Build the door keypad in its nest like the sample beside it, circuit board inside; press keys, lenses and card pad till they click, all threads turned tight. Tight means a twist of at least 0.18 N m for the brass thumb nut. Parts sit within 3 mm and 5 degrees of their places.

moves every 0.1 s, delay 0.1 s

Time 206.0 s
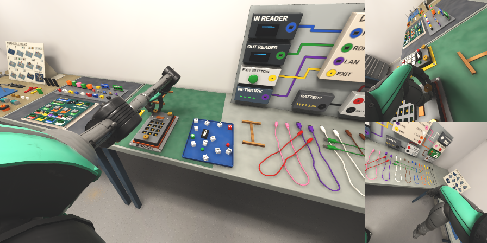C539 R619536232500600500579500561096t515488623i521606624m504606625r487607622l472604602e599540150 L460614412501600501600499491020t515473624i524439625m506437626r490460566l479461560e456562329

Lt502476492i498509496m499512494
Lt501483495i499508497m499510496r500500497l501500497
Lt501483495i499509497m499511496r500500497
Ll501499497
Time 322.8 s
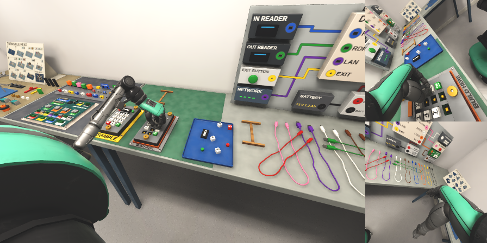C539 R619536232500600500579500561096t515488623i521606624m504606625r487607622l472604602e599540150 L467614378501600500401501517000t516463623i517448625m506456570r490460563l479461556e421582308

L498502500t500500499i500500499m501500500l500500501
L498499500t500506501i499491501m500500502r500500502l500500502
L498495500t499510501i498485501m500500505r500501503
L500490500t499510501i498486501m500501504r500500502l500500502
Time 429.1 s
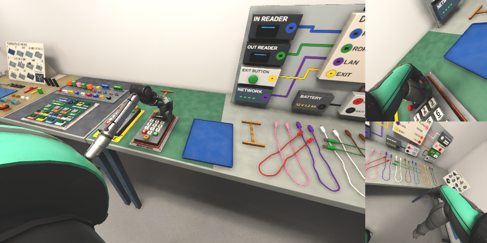C539 R619536232500600500579500561096t515488623i521606624m504606625r487607622l472604602e599540150 L476615398503600502447503415001t516464624i516441625m507455563r490457556l478458551e426589304

Lt500497499i500503499
Lt500501500i500499500
L500499500
L500496500t501502500i500498500
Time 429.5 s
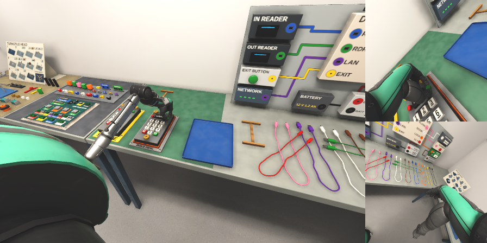C539 R619536232500600500579500561096t515488623i521606624m504606625r487607622l472604602e599540150 L476616398503600502447503415004t516466624i516440625m507455563r490457556l478458551e426589304

L500491501499500501500t501502500i500498500
L500488501498500503500t499499500i500502500m499501511r500503510l501503509
L500491501498500503500t500493498i501508498m499501510r500502509l501502508
L500496500t500487497i502513496m500501504r500501504l501501504
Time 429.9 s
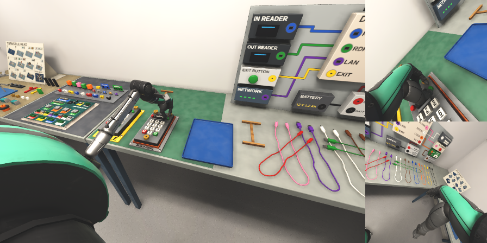C539 R619536232500600500579500561096t515488623i521606624m504606625r487607622l472604602e599540149 L476612398500600501447501415004t516467624i516439625m506457568r490459561l479461555e426588305

L500499500t499498501i500503501m500500503r500500503l500500503
L500500500t499502502i499499502
L500501500t499501502i499499502
L500502500t500497501i501505500
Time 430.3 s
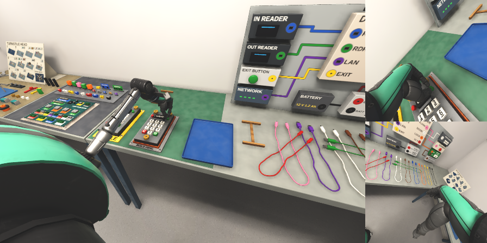C539 R619536232500600500579500561096t515488623i521606624m504606625r487607622l472604602e599540149 L476612398500600500447500415000t515463624i516444626m506457573r490460565l478461559e426587306

L500503500t500495500
L500505500t501496499i501505499
L500506500t501490497i501510497m500500499r500500499l501500498
L500506500t501485494i502515494m500500497r500500497
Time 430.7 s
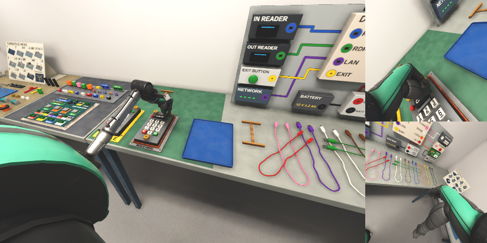C539 R619536232500600500579500561096t515488623i521606624m504606625r487607622l472604602e599540149 L476613398500600500447500415000t515460625i517448626m506457574r490460566l478461560e426587306

L500507500t502484494i503516494l501500497
L500510500t502484494m500500497r500500497
L500512500t502486495i501514494m500500497r500500497l501500497
L500513500t501494499i495503499m500500497
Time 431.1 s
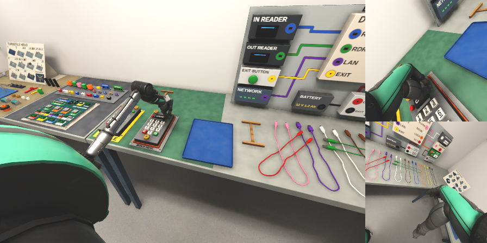C539 R619536232500600500579500561096t515488623i521606624m504606625r487607622l472604602e599540150 L477614398500600501447501415000t514457624i523452625m506457570r490460563l479461557e427588306

L499515501t503488497i497510496m500500497r500499497l500499498
L497517501t505491498i501508497
L497518501i501509497
Lr500499500
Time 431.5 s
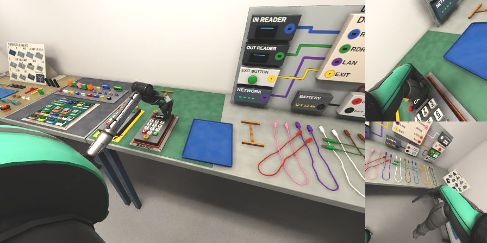C539 R619536232500600500579500561096t515488623i521606624m504606625r487607622l472604602e599540151 L477614399500600502447501415000t510457624i517450625m506456567r490459560l479460554e426588307

Lm500500501
hold
L497517502t505492498r500500501
L497513502t505496499i501505498m500500502r500500502l500500501
L497509502t505498500i501503499m500500506r500501506l500501505
L497505501t505493498i501509497m500500504r500501504l500501504
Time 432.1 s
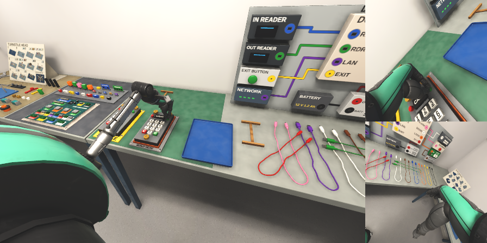C539 R619536232500600500579500561096t515488623i521606624m504606625r487607622l472604602e599540151 L477614399500600501447501415000t511457624i517449626m506457569r490459561l479460555e426588307

L497500501m500500501r500500501l500500501
L493494502i501508497m500500497r500500497l500499498
L487489504t504494498i501507498
L479490507t504498500i500501500m500500499r500500499
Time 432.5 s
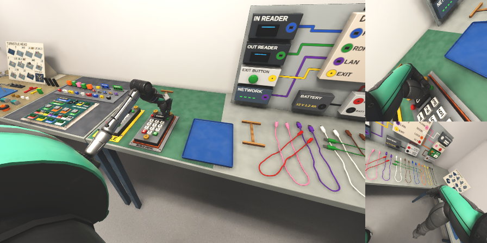C539 R619536232500600500579500561096t515488623i521606624m504606625r487607622l472604602e599540149 L475612398500600500447500415000t511458624i517451625m506457570r490459563l478460557e426587306

L475497508t504498500i500499501m500500502r500500502l501501501
L481504506m500500503r500500503l501501502
L490507503t505487496i502511496m500500501r500500501
Lt505483494i503516494m500500497r500500497l500499498
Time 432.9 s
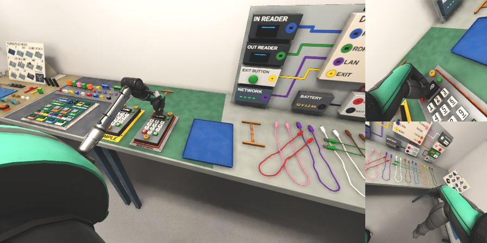C539 R619536232500600500579500561096t515488623i521606624m504606625r487607622l472604602e599540150 L467612401500600500447500415000t512459625i517448626m506457572r490460564l479461558e423585306

Lr500500497l501500497
Lt503496499i498503499m500500497r500500497l501499497
Lt503502501i494496501r500499498l500499499
Lt503505501i495494501m500500502r500500501l500500501
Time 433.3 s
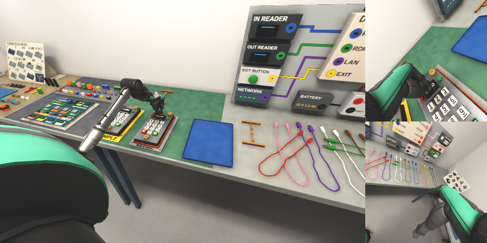C539 R619536232500600500579500561096t515488623i521606624m504606625r487607622l472604602e599540150 L466612401500600500447500415000t510453623i521453624m506457568r490460561l479460555e423585306

Lm500500504r500500503l500501503
L500502500t506503501i500496501m500500504r500501504l500501504
L500505500m500500503r500500503
L500507500t505501501r500500502
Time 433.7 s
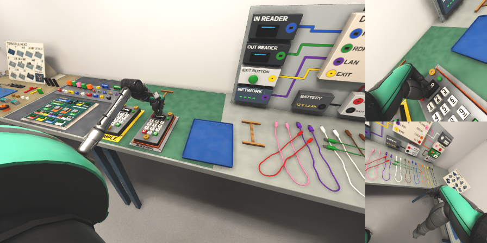C539 R619536232500600500579500561096t515488623i521606624m504606625r487607622l472604602e599540149 L466613401500600500447500415000t508457623i518453624m506457572r490460564l479461558e423585306

L500507500t505502501i500494502m500500501
L500508500m500500501r500500501
Lt505502501
Lt506496499i501502499
Lt506493498i501505498m500500497r500500497l500500498
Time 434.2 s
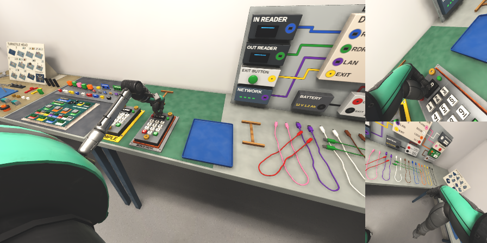C539 R619536232500600500579500561096t515488623i521606624m504606625r487607622l472604602e599540150 L466613401500600501447501415000t508456623i519452625m506457574r490460565l479461559e423586306

Lt507487496i502511495
Lm500500497l501500497
L500509499i499508496m500500497r500500497
L501510500i497502499m500500497l501499498
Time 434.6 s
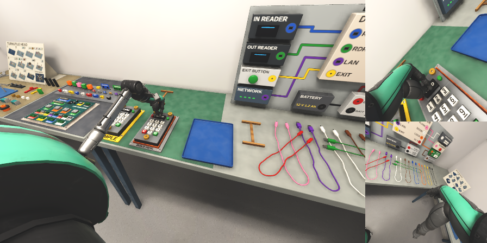C539 R619536232500600500579500561096t515488623i521606624m504606625r487607622l472604602e599540150 L466614401500600500447500415000t511449621i523459622m506457571r491460563l479461557e423586306

L501511500t505494499m500500497r500500497l500499498
Li497503499m500500497r500500497l500500498
Li499505498m500500497l500500498
Lm500500497r499499497l500499498
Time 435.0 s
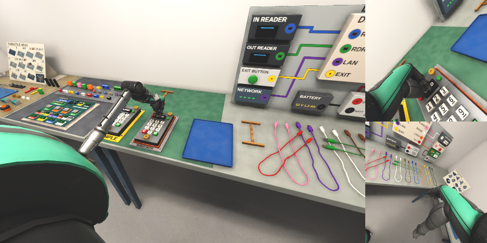C539 R619536232500600500579500561096t515488623i521606624m504606625r487607622l472604602e599540150 L466614402500600501447501415000t509448621i519458622m506456569r491460560l479460554e423586306

Lt506509504i498491503m500501498r499498500l500499500
L499513501m500501502r500499504l500500503
L499516501m500501504r500500506l500501505
L499517500m500501505r500501505l500501505
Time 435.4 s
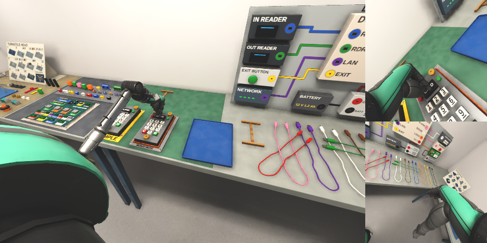C539 R619536232500600500579500561096t515488623i521606624m504606625r487607622l472604602e599540150 L467614402500600501447501415000t508449621i518457623m506456568r490459559l479459554e423586306

Lt507507503r500501504
L498517501m500500503
Ll501501501
Lm500500502r500500501
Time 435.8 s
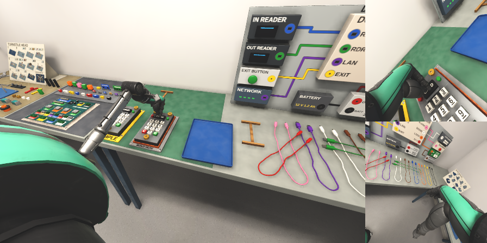C539 R619536232500600500579500561096t515488623i521606624m504606625r487607622l472604602e599540151 L467614402500600502447502415000t508450621i518457623m506456572r490460565l478460559e423586306

L498514501t507515505i498485504
L498510500t505537507i496462506
L498506500t503557503i496442502
L498503500t503561501i497443501
L499499499t508555493i500459493
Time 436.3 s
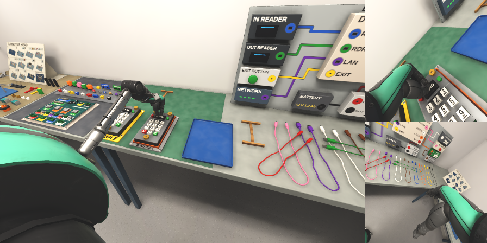C539 R619536232500600500579500561096t515488623i521606624m504606625r487607622l472604602e599540150 L467613402500600502447501415008t509467626i515430629m506456574r490460566l479461559e423586306

L498489496t510556489i501483496
L496473492t511558485i500493498
L495456493t502508497
L494452491t497490504
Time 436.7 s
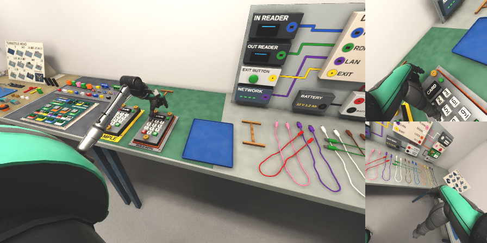C539 R619536232500600500579500561096t515488623i521606624m504606625r487607622l472604602e599540149 L466608400500600500447500415085t518524618i515394623m506456574r490460566l479461559e422584307

L492454488t496487505
L492462488
L493471490
L496483494
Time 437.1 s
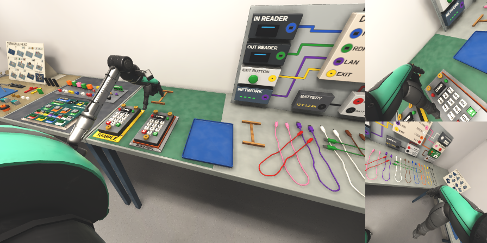C539 R619536232500600500579500561096t515488623i521606624m504606625r487607622l472604602e599540149 L463589396500600500447500415074t515514622i515394624m506456574r490460566l479461559e418579309

L499493497
hold
hold
hold
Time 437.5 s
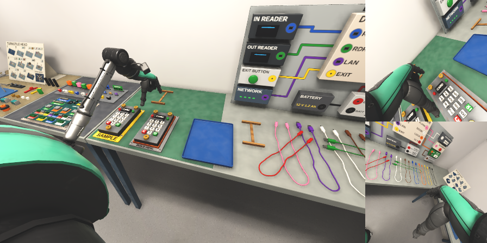C539 R619536232500600500579500561096t515488623i521606624m504606625r487607622l472604602e599540150 L462584394500600500447500415072t515513623i515394624m506456574r490460566l479461559e418578309

hold
hold
hold
hold
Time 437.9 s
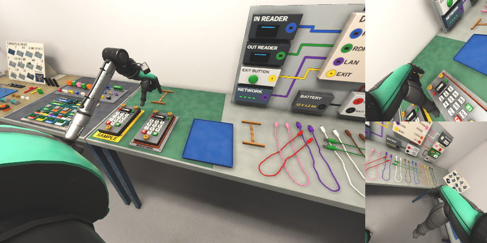C539 R619536232500600500579500561096t515488623i521606624m504606625r487607622l472604602e599540149 L462584394500600500447500415072t515513623i515394624m506456574r490460566l479461559e418578309

hold
hold
hold
hold
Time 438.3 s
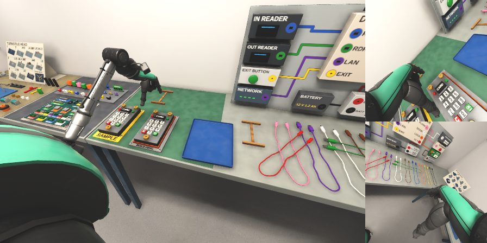C539 R619536232500600500579500561096t515488623i521606624m504606625r487607622l472604602e599540149 L462584394500600500447500415072t515513623i515394624m506456574r490460566l479461559e418578309

done
